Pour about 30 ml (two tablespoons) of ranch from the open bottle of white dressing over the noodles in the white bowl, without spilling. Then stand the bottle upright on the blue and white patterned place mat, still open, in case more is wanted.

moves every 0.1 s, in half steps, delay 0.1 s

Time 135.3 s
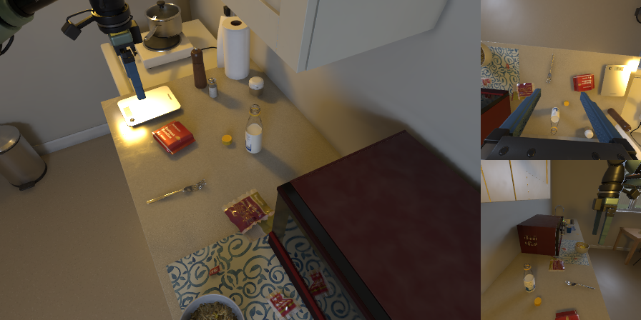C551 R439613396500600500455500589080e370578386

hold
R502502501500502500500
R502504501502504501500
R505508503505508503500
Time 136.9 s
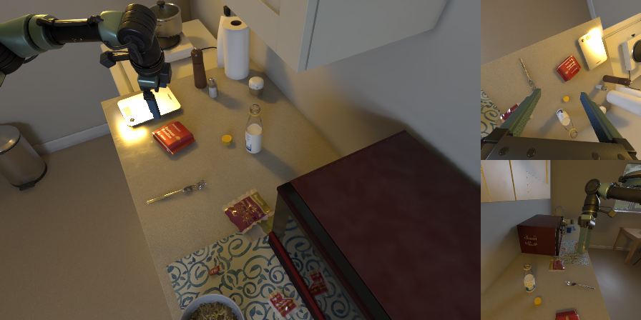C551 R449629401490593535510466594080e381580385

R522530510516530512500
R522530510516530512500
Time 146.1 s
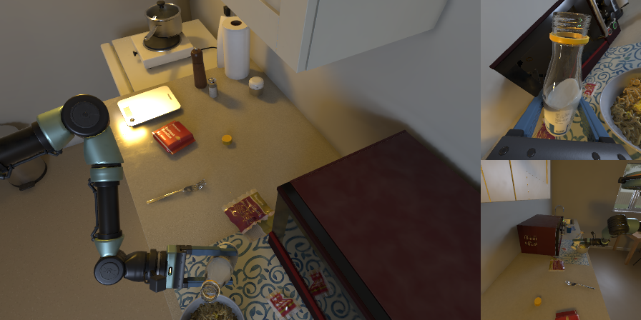C551 R496670310596526509487571431056e424604360

hold
hold
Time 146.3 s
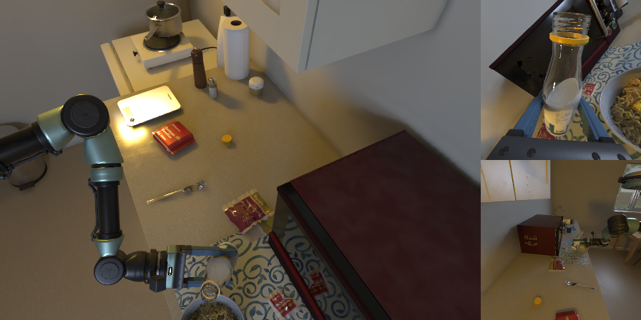C551 R496670309596526508487571431056e424604360

hold
hold
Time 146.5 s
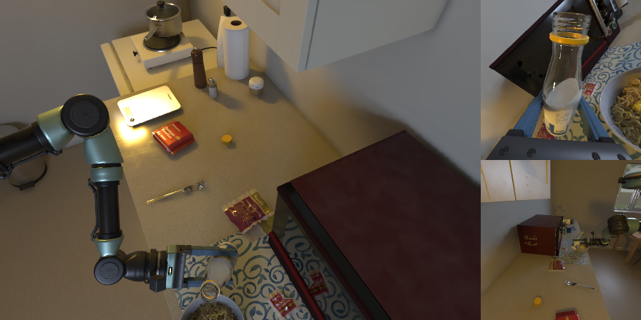C551 R496670310596526508487571431056e424604360

hold
hold
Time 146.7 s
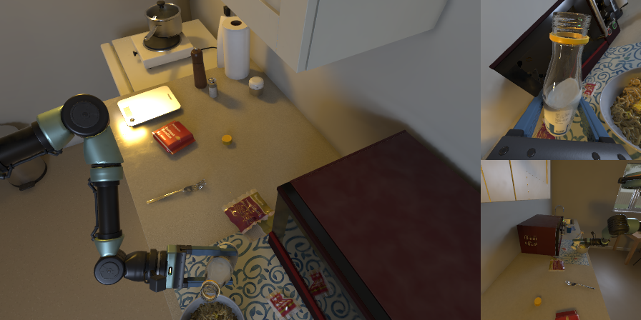C551 R496670310596526508487571431056e424604360

hold
hold
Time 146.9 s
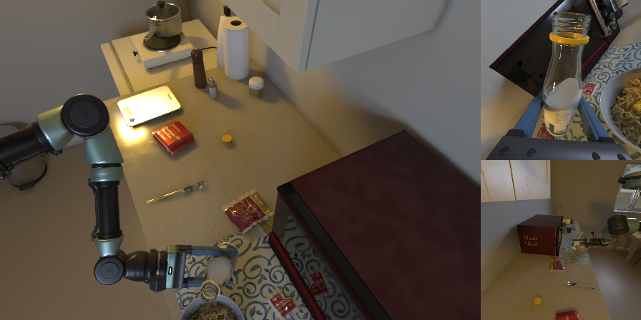C551 R496670310596526508487571431056e424604360

hold
hold
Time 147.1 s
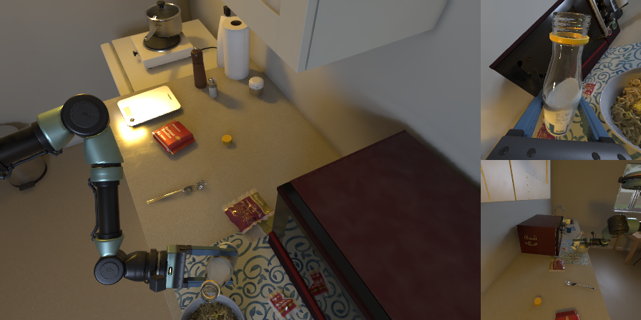C551 R496670310596526508487571431056e424604360

hold
hold
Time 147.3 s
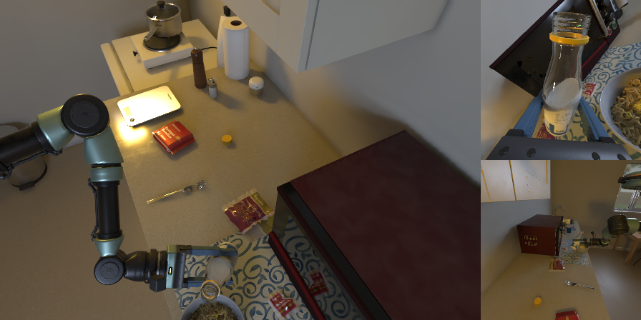C551 R496670310596526508487571431056e424604360

hold
hold
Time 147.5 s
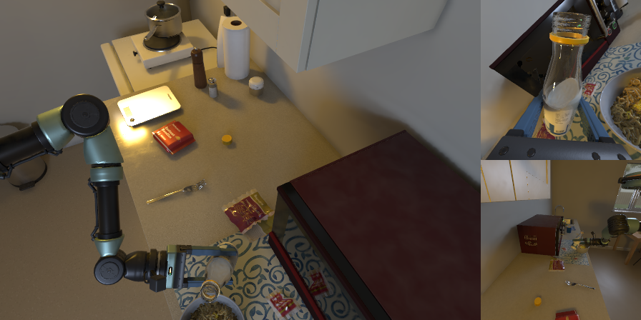C551 R496670310596526508487571431056e424604360

hold
hold
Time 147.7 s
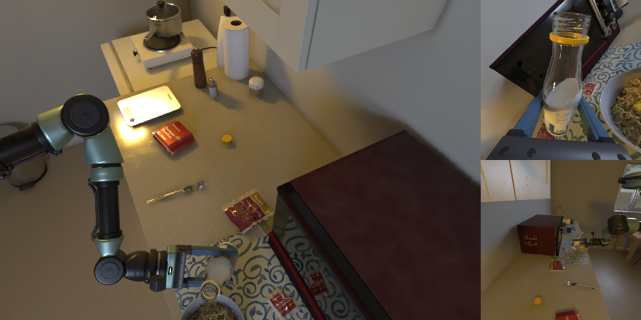C551 R496670310596526508487571431056e424604360

hold
hold
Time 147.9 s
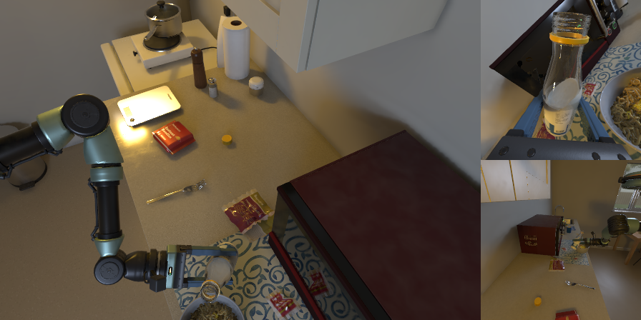C551 R496670310596526508487571431056e424604360

hold
hold
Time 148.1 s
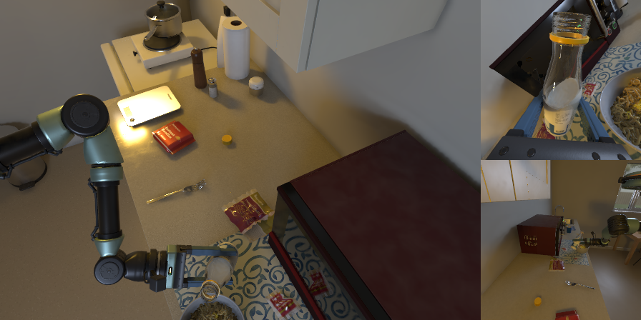C551 R496670310596526508487571431056e424604360

hold
hold
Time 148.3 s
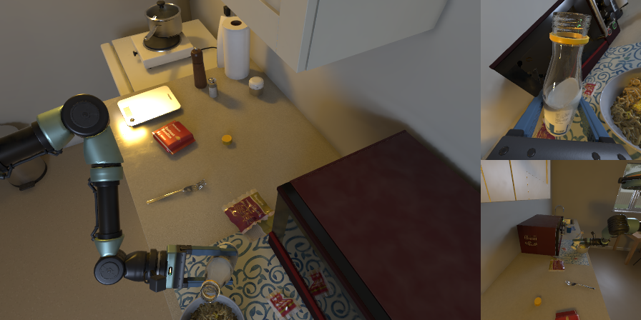C551 R496670310596526508487571431056e424604360

hold
hold
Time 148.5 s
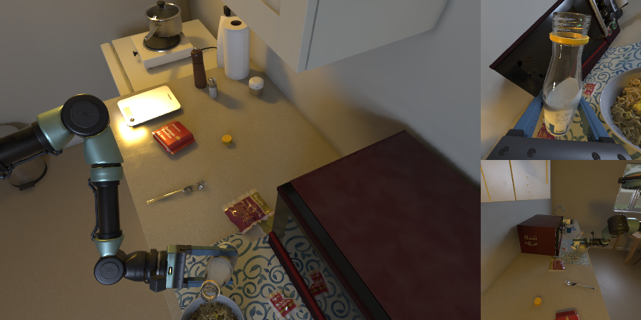C551 R496670310596526508487571431056e424604360

R500498500503500499500
R500498500506500497500
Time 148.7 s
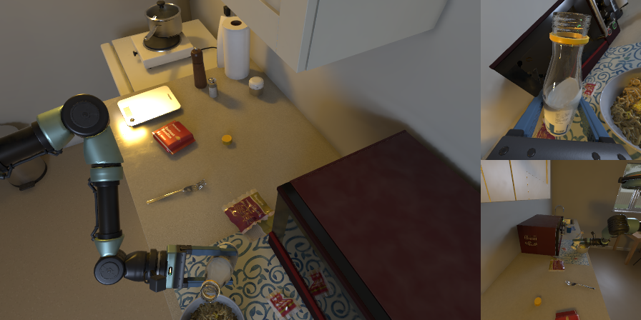C551 R496670310596526509487571431056e424604360

R499498502514500496500e506512497
R499498502520500497500e503520499
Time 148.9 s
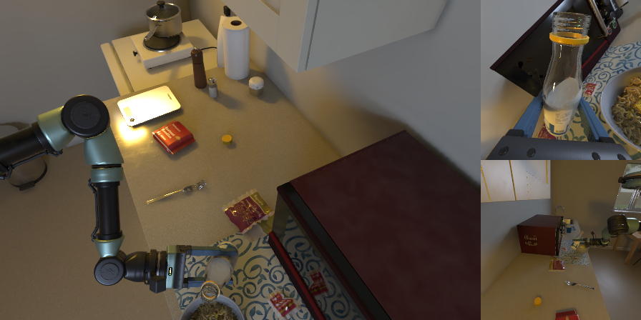C551 R496670310596525509487572432056e425604360

R501500503525498496500
R499500502529500493500e508522486
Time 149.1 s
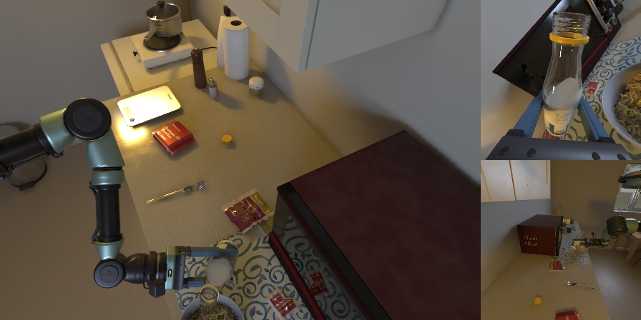C551 R496670310597524511488578438056e425606360

R499500502532500493500e504528493
R501502503533500494500e502534492
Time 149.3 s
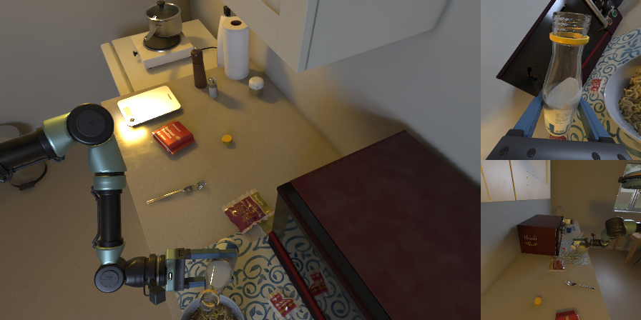C551 R496670310597520514490584447056e426608358

R500504500533500494500e501534494
R499502502533500494500e501528494
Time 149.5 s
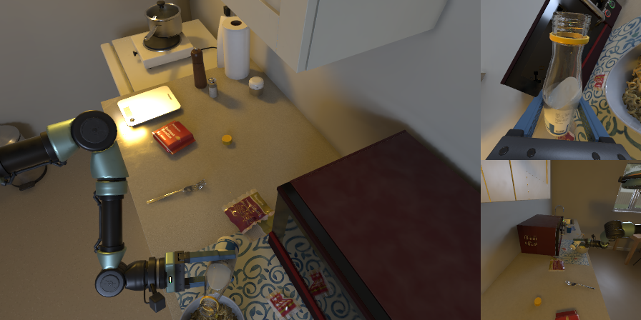C551 R496670310598515516492591458056e426612357

R497504501533500494500e501530489
R500502500533500494500e499528493
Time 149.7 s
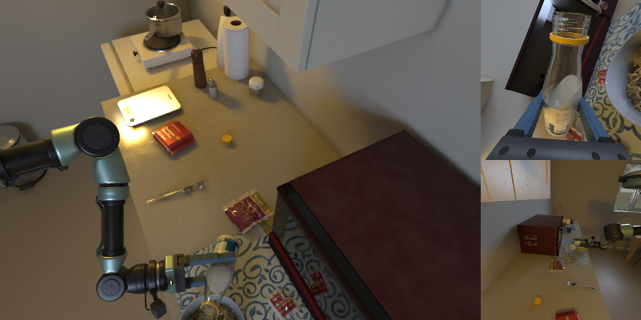C551 R496671310598510518495596474056e426617356

R500502500533500494500e498526495
R499500502531500494500e496528495
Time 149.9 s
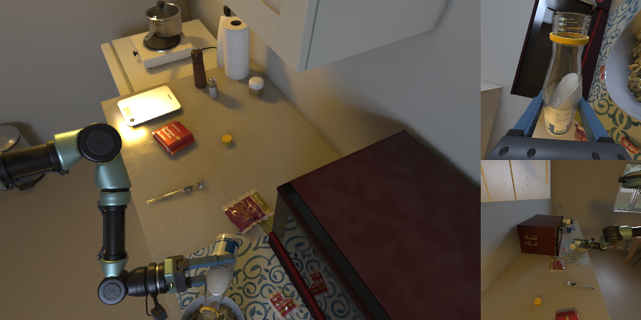C551 R496671310598506519497599483056e426619355

R500498500526500494500e496520500
R500500500523500497500
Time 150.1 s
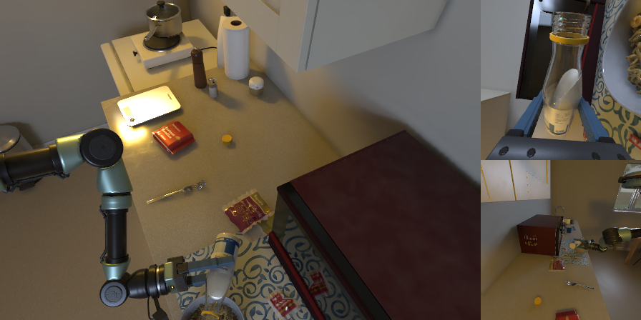C551 R496671310598501519500600496056e426622355

R500498500515500497500
R500498500508500498500
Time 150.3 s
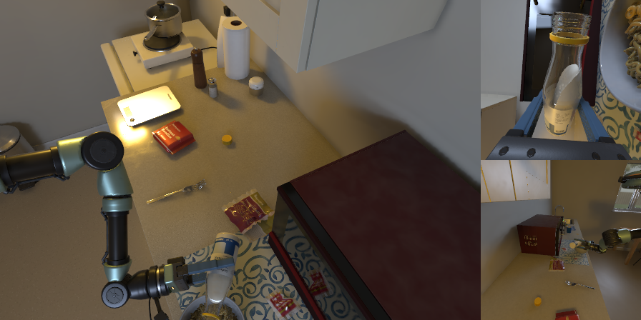C551 R496672310598498519501600506056e426623354

hold
hold
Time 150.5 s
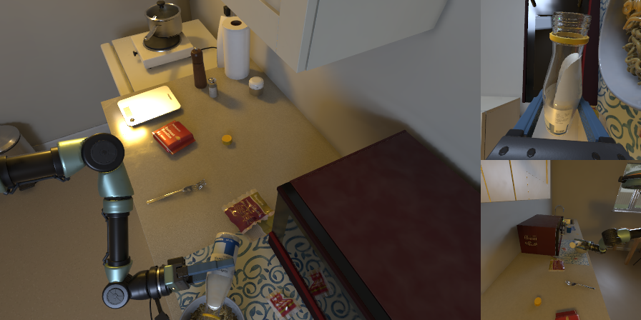C551 R496671310598497519502600508056e426623354

hold
hold
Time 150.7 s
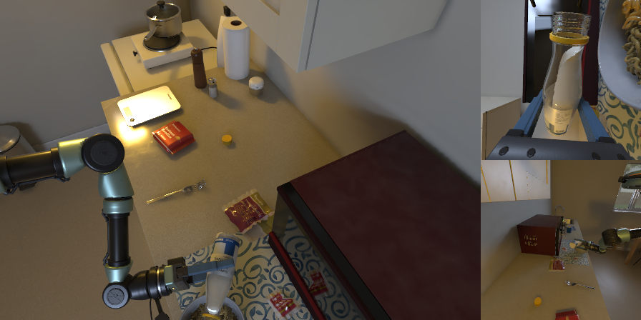C551 R496672310598496519502600508056e426623354

hold
hold
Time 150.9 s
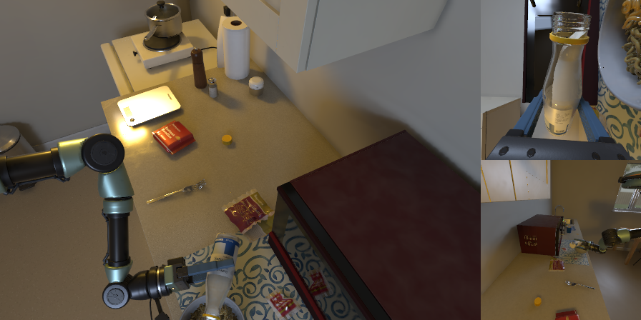C551 R496672310598497519502600508056e426623354

hold
hold
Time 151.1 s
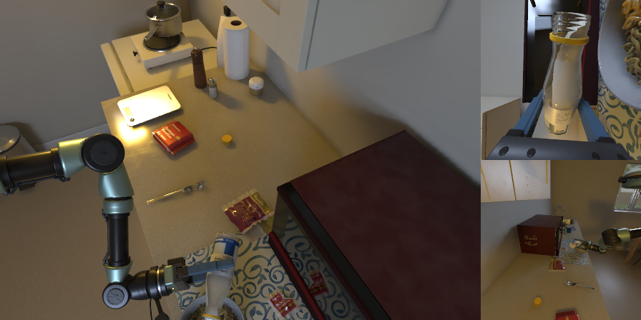C551 R496672310598497519502600508056e426623354

hold
hold
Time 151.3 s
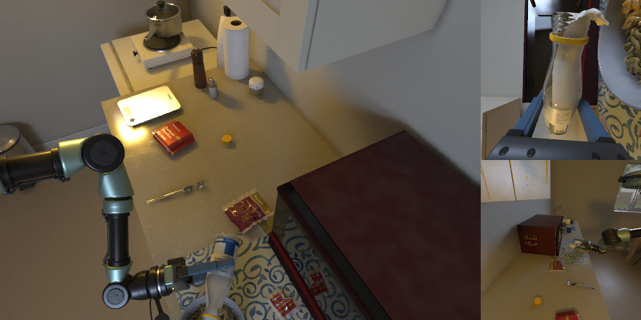C551 R496672310598497519502600508056e426623354

hold
hold
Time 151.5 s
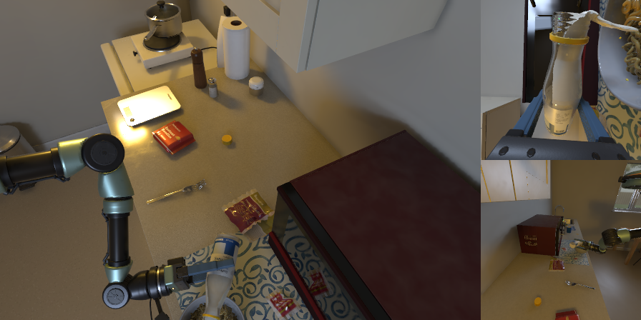C551 R496672310598497519502600508056e426623354

hold
hold
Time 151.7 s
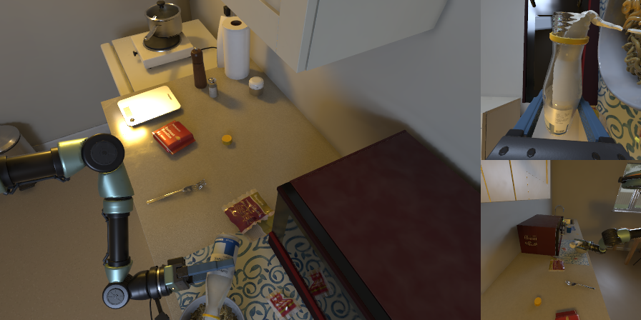C551 R496672310598497519502600508056e426623354

hold
hold
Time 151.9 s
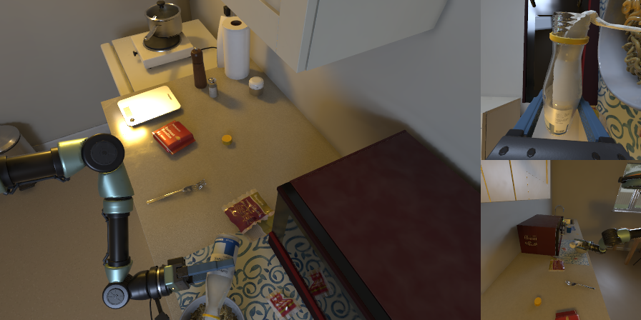C551 R496672310598497519502600508056e426623354

hold
hold
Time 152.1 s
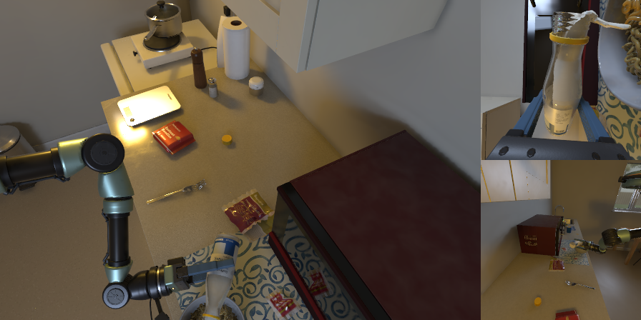C551 R496672310598497519502600508056e426623354

hold
hold
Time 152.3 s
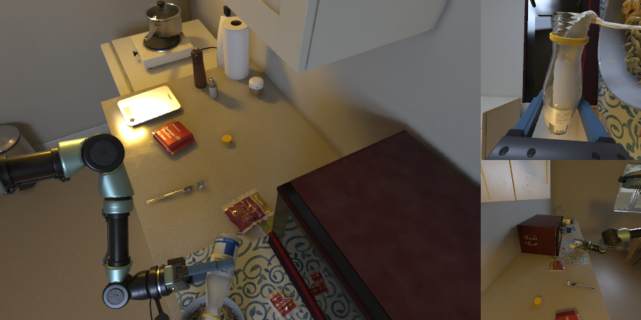C551 R496672310598497519502600508056e426623354

hold
hold
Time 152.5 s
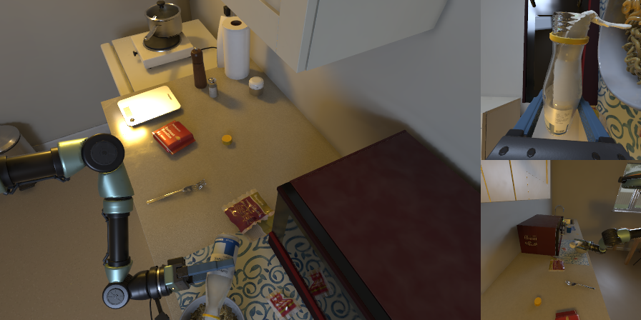C551 R496672310598497519502600508056e426623354

hold
hold
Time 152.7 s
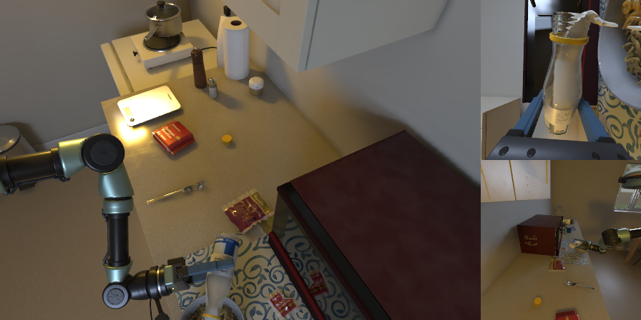C551 R496672310598497519502600508056e426623354

hold
hold
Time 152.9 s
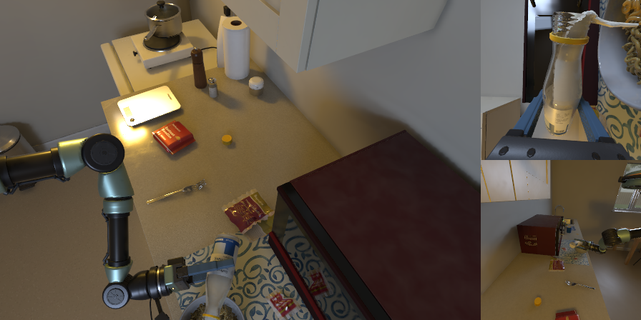C551 R496672310598497519502600508056e426623354

hold
hold
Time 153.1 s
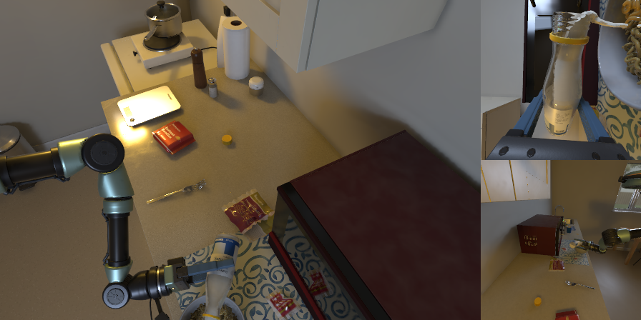C551 R496672310598497519502600508056e426623354

hold
hold
